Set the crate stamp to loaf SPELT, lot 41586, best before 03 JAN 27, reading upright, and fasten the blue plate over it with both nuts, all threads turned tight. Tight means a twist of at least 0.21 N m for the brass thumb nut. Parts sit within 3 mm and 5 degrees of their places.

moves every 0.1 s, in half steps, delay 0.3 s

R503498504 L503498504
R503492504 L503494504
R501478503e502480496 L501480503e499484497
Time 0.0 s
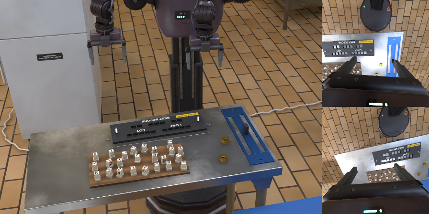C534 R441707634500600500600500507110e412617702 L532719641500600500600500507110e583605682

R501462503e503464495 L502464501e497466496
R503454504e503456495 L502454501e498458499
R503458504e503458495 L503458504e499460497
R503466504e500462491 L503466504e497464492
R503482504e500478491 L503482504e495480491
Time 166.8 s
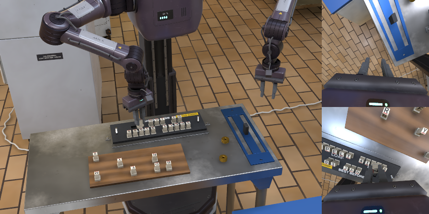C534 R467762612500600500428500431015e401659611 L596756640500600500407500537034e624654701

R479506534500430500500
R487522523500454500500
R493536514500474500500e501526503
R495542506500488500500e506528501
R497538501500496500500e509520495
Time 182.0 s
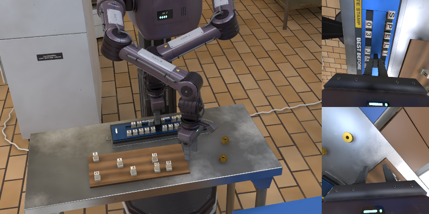C534 R515770569500600500453500412044e454670598 L484771624500600500520500402014e550673639

hold
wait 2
L501486503
L504472502
L508460502500498500500
L520456500500494500518
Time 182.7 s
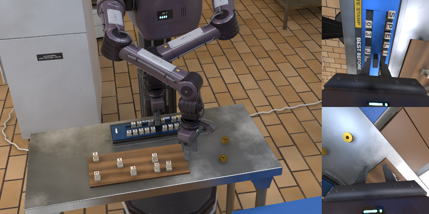C534 R515770569500600500453500412044e454670598 L484771624500600500520500402026e550673639

L546470497500486500500
L572488492500476500500e566482505
L599496487500468500500e582466510
L618498485500464500500e593474519
L627500485500460500500e600490532
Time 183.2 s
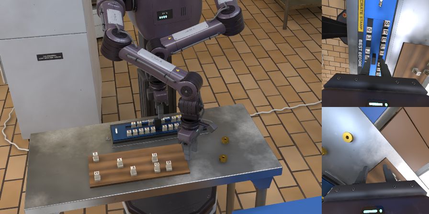C534 R515770569500600500453500412044e454670598 L489763623500600500525500403026e556669638

R500498504 L628502485500458500500e600494541
R506498505 L627500485500460500500e593492546
R516498508 L628498483500460500500e586492552
R541498511 L628498481500458500500e575494553
R567500518 L628500483500460500500e564496552
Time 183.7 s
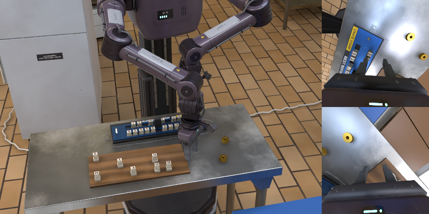C534 R516770569500600500453500412044e454670598 L520763618500600500557500418044e582663645

R586498523 L627500485500460500500e554498550
R593498524 L623500483500460500500e546496548
R583498521 L611498486500464500500e532496535
R560498517 L592500488501470498500e519500525
R532496511 L562506491501480498500e509514513
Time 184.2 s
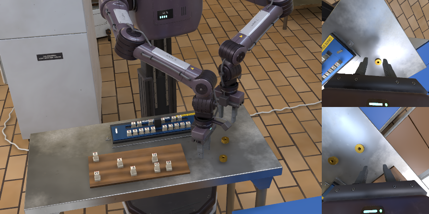C534 R530770572500600500453500412044e468671602 L556763612499600500584500446044e603662660

R513498506 L535518497501488498500
L515526496
L503530499498498499500
L499524502
L499512502
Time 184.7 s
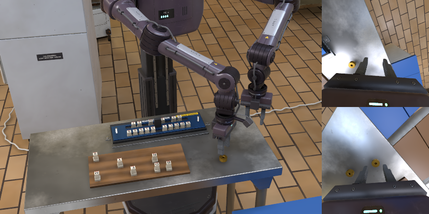C534 R545770575500600500453500412044e486673611 L579765609499600500595501469044e610663667

hold
hold
hold
R494498504
hold
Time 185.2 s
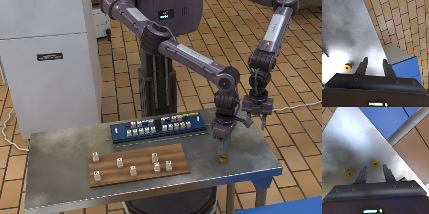C534 R546770575500600500453500412044e486673611 L580770608500600500595500470044e609666667

R493498506 L496498500
R490498506 L494498499
hold
hold
hold
hold
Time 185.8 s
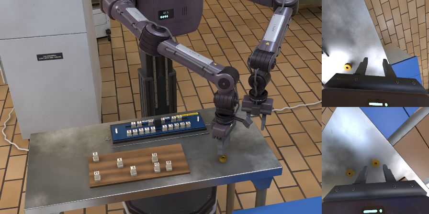C534 R545770575500600500453500412044e485673611 L579770608500600499595500470044e609666667

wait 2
R496504503
R496514503
R496528503
R496538503
R496538505e536534537
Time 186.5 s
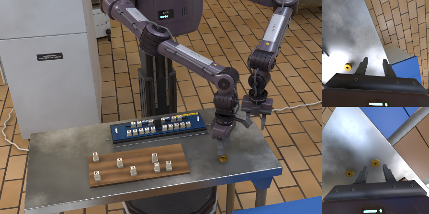C534 R545771575500600500453500412044e486673611 L579770608500600499595500470044e609666667

R496530505e530526534
R494516504e521516525
R494504504e511508514
R491500505e506506507
Re505502504
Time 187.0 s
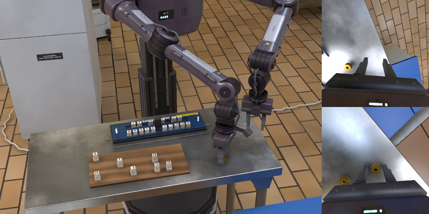C534 R546781575500600500453500412044e492680618 L579770608500600499595500470044e609666667

hold
R493496506500500500460
R493496506500500500460
R492496507500500500460
hold
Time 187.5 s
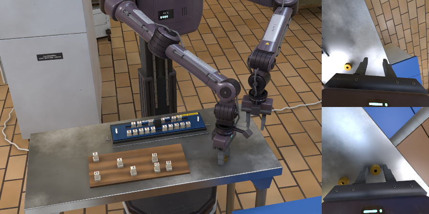C534 R546781575500600500453500412044e493680619 L579770608500600499595500470044e609666667

R491496505498500499467
hold
hold
hold
hold
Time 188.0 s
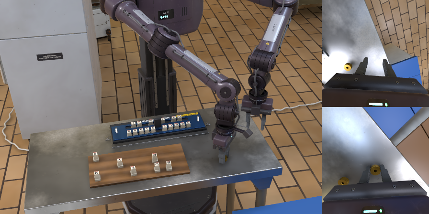C534 R546781575500600499453500412029e493680619 L579770608500600499595500470044e609666667

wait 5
R492494507
hold
hold
hold
R491486505
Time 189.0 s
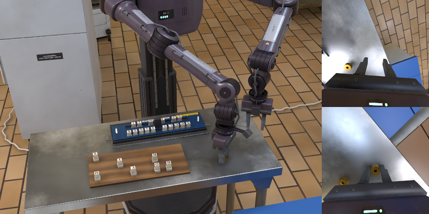C534 R546781575500600499453499412029e492680618 L579770608500600499595500470044e609666667

R491472505
R491448505
R490428506502500501500
R478432509502496501500
R461452517502490501500 L496496503
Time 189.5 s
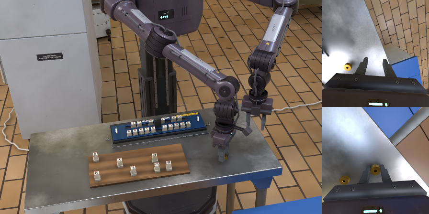C534 R545778575500600499453499412029e489677615 L579770608500600499595500470044e609666667

R437474526500484500500 L493486501
R413490534500478500500 L483476499
R392498542500470500500 L462466496
R382498548503466499500 L440462492
R379498549502466501500 L423474486
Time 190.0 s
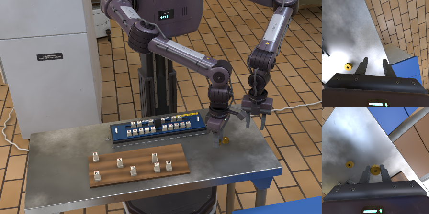C534 R538764578500600499459499409029e473667603 L579769608500600499595500470044e609666667

R379500549502466501500 L411490482e453504449
R379500549502466501500 L415498484e451504450
R380500548502466501500 L426500487e455506459
R382500548500466500500 L451510492
R384498549500466500500 L470522497
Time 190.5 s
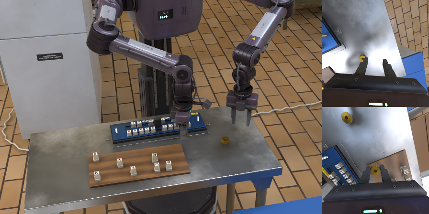C534 R506764590500600499489499401029e440662597 L562763604500600499595500470044e603664659

R383498551501466503500e396486542 L487528500
R382498548501466503500e397486553 L496528503
R387498546500468500500e389504576 L501520503e495510497
R392500546500470500500e390516592 L503512504e496510498
R404498539499474502500e414510590
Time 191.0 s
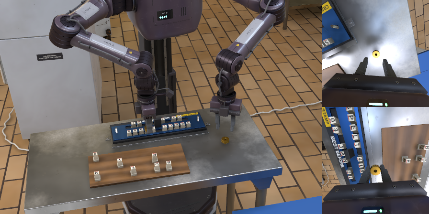C534 R473764604500600500522500402029e409658606 L549767602500600500595500470044e594667653

R426500531499478502500e436510580
R450508521501484503500
R472516513501492503500
R489514504500496500500
R496510503
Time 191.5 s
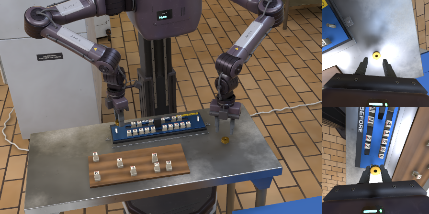C534 R446764615501600499547499412029e382661630 L549770602500600500595500470044e594669653

hold
hold
hold
hold
hold
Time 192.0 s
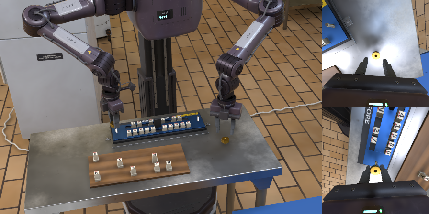C534 R442768616500600500551500414029e380661634 L549770602500600500595500470044e594669653

hold
R504498502 L501500503
R506500501 L503500504
R509500500 L505500504
L505500504
R504498502
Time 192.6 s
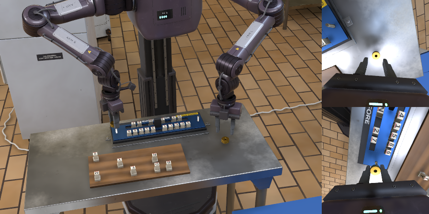C534 R442768616500600500551500414029e380661634 L549770602500600500595500470044e594669653

R501498503
hold
hold
hold
hold
hold
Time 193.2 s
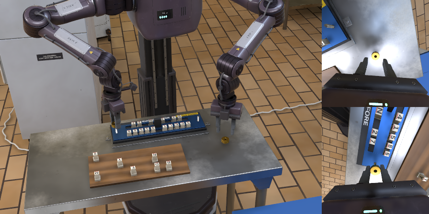C534 R443768616500600500551500414029e381661632 L550770602500600500595500470044e594669653

hold
R505500504
R504502506
R502506505
R501508503
R501510503
R501508503
R501508503
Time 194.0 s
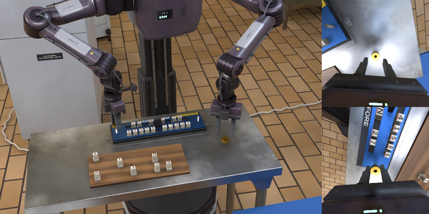C534 R444769616500600500551500414029e381662631 L550770602500600500595500470044e594669653

R501508503
R501508503
R501508503
R501510503
R501508503
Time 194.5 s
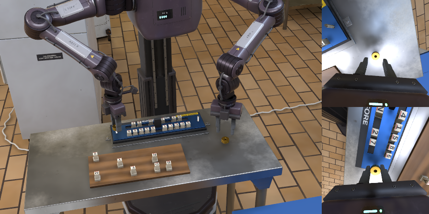C534 R444772616500600500551500414029e382662630 L550770602500600500595500470044e594669653

hold
hold
L501506503
L503516504
L503528504502500501500
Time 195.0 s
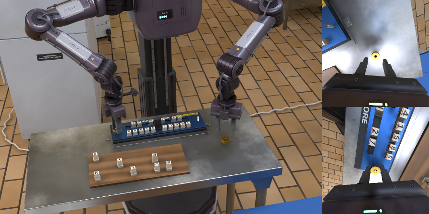C534 R444774616500600500551500414029e383663629 L550770602500600500595500470044e594669653

L500538504
L500538504
L501530503
L501518503
L501508503
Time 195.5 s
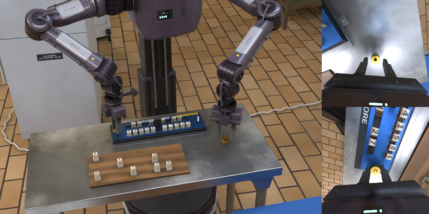C534 R444774616500600500551500414029e383663629 L550777602499600501595501470044e592673652

hold
hold
L501498503498500499460
L501498503498500499460
L501498503500500500460
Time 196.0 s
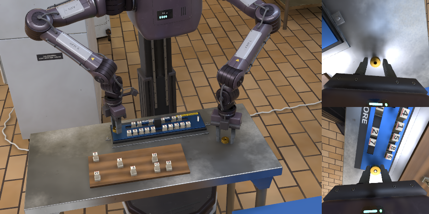C534 R444774616500600500551500414029e383663629 L550781602499600500595501470044e591675652

hold
L501498503500500500466
hold
hold
hold
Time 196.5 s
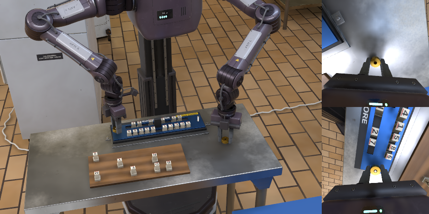C534 R444774616500600500551500414029e383663629 L550781602500600500595500470029e591675652

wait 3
L501488503
L500472504
L494448513500498500500
L482430525500496500500e516464503
L463436545500494500500e515468505
L449454567500492500500
L435476582500490500500
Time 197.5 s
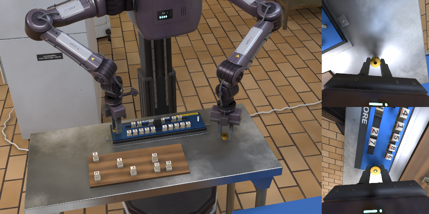C534 R444774616500600500551500414029e383663629 L549775603500600500596500470029e593673653

L430492588502488501500e491514496
L434498579502490501500e481498484
L447502566500492500500e474490479
L464508547500494500500
L479514530
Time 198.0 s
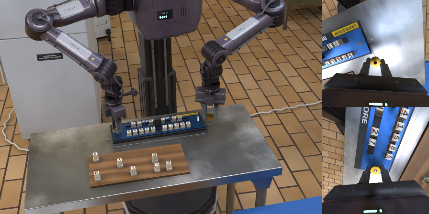C534 R444774616500600500550500414029e383663629 L534765621500600500598500479029e595670654

L491514514
L497510505
hold
hold
L501500503500498500500
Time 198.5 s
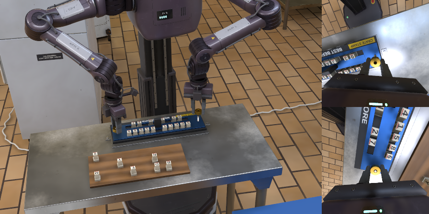C534 R444774616500600500551500414029e383663629 L525767632500600500599500483029e591671651

hold
hold
hold
hold
hold
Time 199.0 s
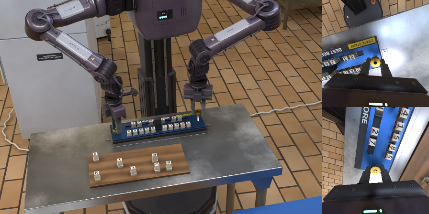C534 R444774616500600500551500414029e383663629 L525768632500600500599500484029e591671651

hold
L502502501
L502504501
L501506503
L501508503
L501510503
L501508503
L501508503
L501508503
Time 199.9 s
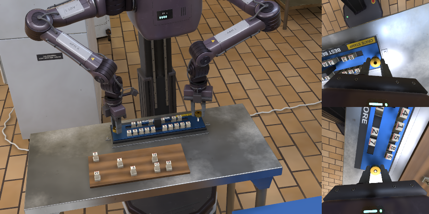C534 R444774616500600500551500414029e383663629 L525770632500600500599500484029e591672651

L501508503
L501508503
L501508503
L501506503
hold
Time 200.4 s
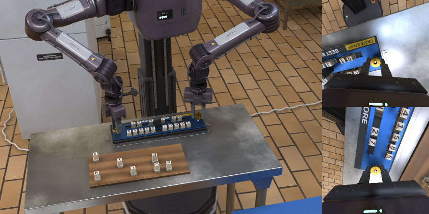C534 R444774616500600500551500414029e383663629 L525773632500600500599500484029e590674651

hold
R501498503500516500500 L502500501498516499500
R502498501500538500500 L502500501498538499500
R502498501500566500500 L502500501500566500500e492478489
R502498501498592499500 L502500501500592500500
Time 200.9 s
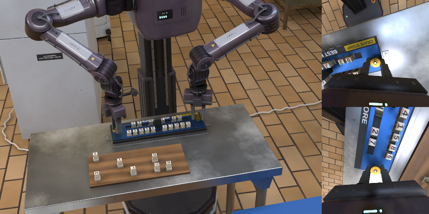C534 R444774616500600500551500414029e383663629 L525774632500600500599500484029e590675651

R502500501500606500500 L502500501498604499500
R502500501500608500500 L502500501497608501500e484468486
R501498503500606500500 L502500501500608500500
R499498502500606500500 L502500501498606499500e483464485
R499500502500608500500 L502500501497606501500
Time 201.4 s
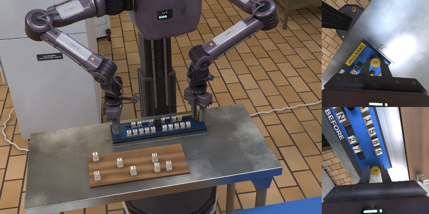C534 R444774616500600500484500401029e383663629 L525774632500600500566500425029e588669649

R498500504500608500500e502496496 L502500501498606499500
R500500504500608500500 L503500499498606499500
R500500504500606500500 L503500499498608499500e490486493
R500500504500606500500 L503500499498608499500e499500497
R500500504500606500500 L503500499497606501500e495498496
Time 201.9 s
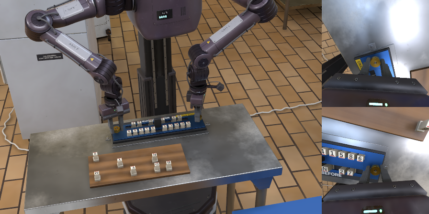C534 R443774615500600500407500463028e383664630 L525774632500600500471500404029e583660645

R502500505500606500500 L503500499497606501500e501500498
R501500507500608500500 L501500498498606499500e496500498
R502500505500608500500 L501500498497606501500e495500496
R504500506501606498500 L501500498499606502500e502500501
R504500506499606497500 L501500498499608502500e496498498
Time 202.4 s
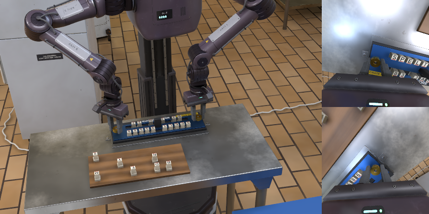C534 R442774615500600500420500559028e382664630 L525774632500600500403500475029e582658644

R504500506500608500500 L501500498497606501500e501504498
R504500506500608500500 L501500498497606501500e500500500
R505500504501606498500 L500500500499606502500e499504497
R505500504499606497500 L500500500500606500500e500504500
R505500504498608499500 L500500500499606502500e496498498
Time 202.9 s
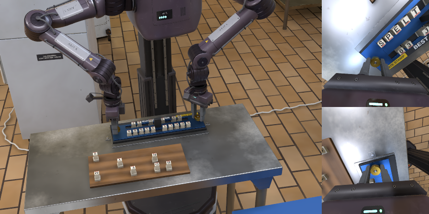C534 R442774616499600500510500600028e382665631 L525774632500600500428500569029e581657644

R505500503500606500500 L500500500499608502500e499502497
R505500503500606500500 L500500500498606499500
R505500503500600500500 L500500500500600500500
R505500503500588500510 L500502500500588500510
R504500502498554499508 L500502500499552502508
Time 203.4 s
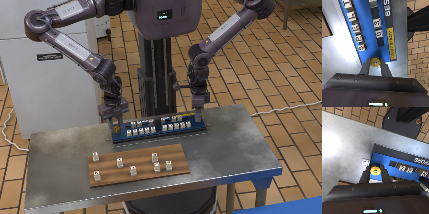C534 R443775616500600500590500544028e382665631 L525774632500600500522500598029e581657644

L500502500499518502500
R504500502500502500500
hold
hold
R498498504500496500500 L500498504498496499500
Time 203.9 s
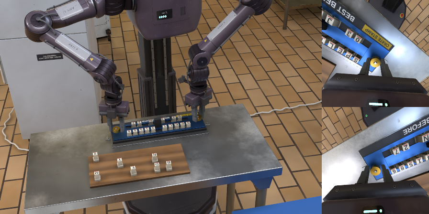C534 R443775617500600499598500482038e382665631 L525774632500600500575500567029e578652643

R500498504500484500500 L500498504500482500500
R501498503500464500500 L500498504500464500500
R502498501500432500500 L503498504500434500500
R502498501500406500500 L501500503500406500500
R501498503500394500500 L502500501500394500500
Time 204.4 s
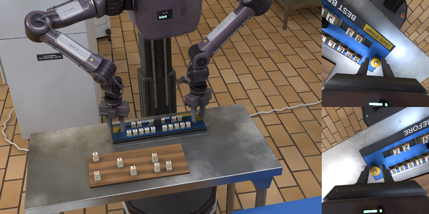C534 R443775616500600500599500488036e382665631 L525775632500600500571500571037e578653643

R499498502500392500500e503496495 L501500503500392500500
R499498502498392499500 L501498503500392500500
R502498501498392499500 L500498504500390500500
R500500504499392502500 L501500503500390500500
R501500503499390502500 L501500503500392500500
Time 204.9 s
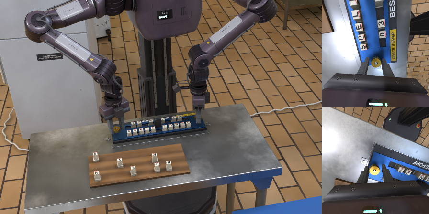C534 R443775616500600500574500567036e382665631 L525775632500600500493500600037e584661645

R502498501500390500500e508498493 L501500503500392500500
R502498501500392500500 L501500503498392499500
R499498502500392500500 L501498503498392499500
R498500504500392500500 L499498502500392500500
R501498503500390500500 L499500502500390500500e506526511
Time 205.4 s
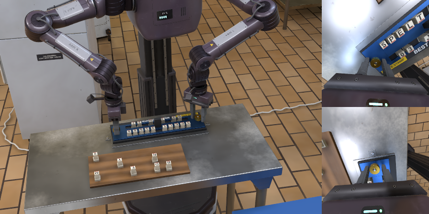C534 R443775616500600500480500598036e382665631 L525775632500600500410500544037e589671650

R501498503497392501500 L501500503500392500500
R501498503498392499500 L502498501500392500500e501506503
R501500503500392500500 L501500503500392500500e500502500
R500498500500390500500e507494490 L501498503500392500500e497494496
R501498503500390500500 L501500503500392500500e500500500
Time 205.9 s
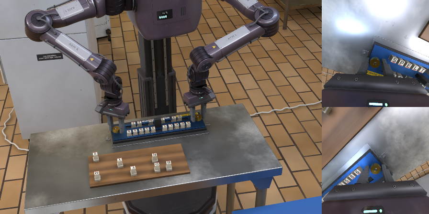C534 R443775616500600500405500532036e382664630 L525775632500600500417500445037e591679653

R502498501500392500500 L499498502500392500500e499496497
R501500503500392500500 L500500504500390500500e500502500
R501498503500392500500 L501498503500392500500e500502500
R501498503498392499500 L501500503500392500500e500502500
R501498503498392499500 L501498503500392500500e499496497
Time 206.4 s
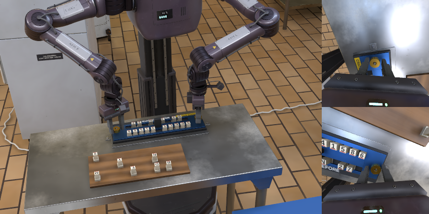C534 R443775616500600500425500434036e383663629 L525775632500600500505500400037e591679653

R501498503499392502500 L501498503500392500500e500500500
R501498503499398502500 L501500503500398500500
R502498501500412500500 L501500503500412500500e503518508
R501498503500448500500 L503500504500446500500
R499498502500482500500 L501498503
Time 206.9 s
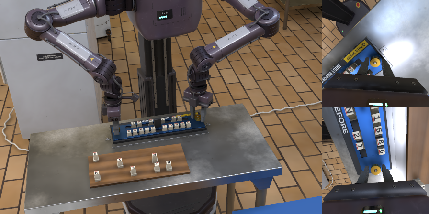C534 R443775616500600500519500402036e383663629 L525775632500600500589500454037e591679653

hold
R501500503500500500463 L501498503500500500463
hold
hold
hold
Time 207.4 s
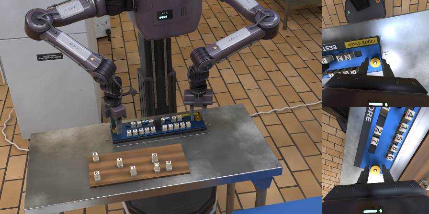C534 R443775616500600500558500418036e383663629 L525775632500600500600500495037e591682654

hold
hold
hold
hold
R501498503500516500500 L501500503500516500500
